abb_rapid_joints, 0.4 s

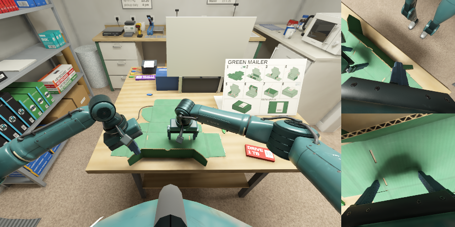R joints 65 16 -85 73 -122 76 -120, 534 -54 16, 17 0 -98, 1 100 0, 105. L joints 48 42 -57 111 74 -88 82, 401 123 106, -4 -31 -95, -41 87 -26, 0. Torso joints 477. Base. Head 0 43. Camera 110 0 560, 73 0 -68, 0 -100 0
T_ROB_R: MoveAbsJ [64.6,15.6,-84.6,72.6,-121.5,76.2,-120.1], vmax, fine, tool0;
T_ROB_R: g_MoveTo 104.8;
T_ROB_L: MoveAbsJ [48.0,42.3,-56.7,111.4,74.3,-88.3,82.2], vmax, fine, tool0;
T_ROB_L: g_MoveTo 0.0;
Set_torso [476.7];
Set_base [0.0,0.0,0.0];
Set_head [0.0,42.9];

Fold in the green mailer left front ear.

T_ROB_R: MoveAbsJ [63.8,15.4,-85.1,71.4,-121.8,75.2,-121.1], vmax, fine, tool0;
T_ROB_R: g_MoveTo 105.3;
T_ROB_L: MoveAbsJ [47.3,45.0,-60.6,113.4,69.6,-86.2,59.8], vmax, fine, tool0;
Set_base [0.0,0.1,0.0];
